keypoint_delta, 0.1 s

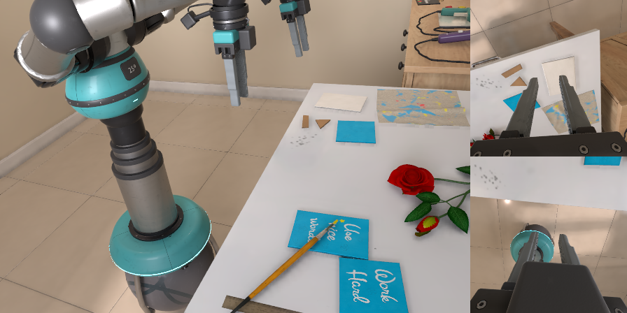R -27 308 682, 0 100 0, -39 0 -92, 32. L 151 345 1029, 17 98 -3, 55 -7 83, 32. Camera 642, -6 55 83, 99 12 0

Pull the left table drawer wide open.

R489517516500500501500500501 L481519496527492489518497496
